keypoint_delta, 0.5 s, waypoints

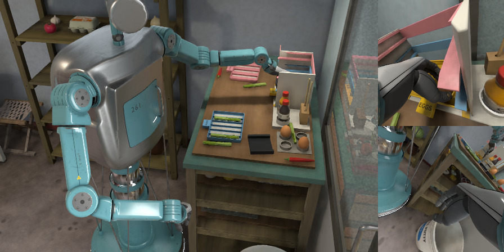R -54 1153 947, 0 100 0, 42 0 91, 19, tips 15 30 124, 24 64 125, 6 64 126. L 434 978 1588, 15 94 -30, -90 0 -44, 41, tips 15 -18 125, 24 -74 125, 7 -73 126. Base. Camera 1836, -2 59 81, 100 3 0

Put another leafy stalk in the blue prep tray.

R500500500498500496502500504t500500500i500500500m500500500 L500500500489500495511500505t500506500i500494500m500493499 B500500500
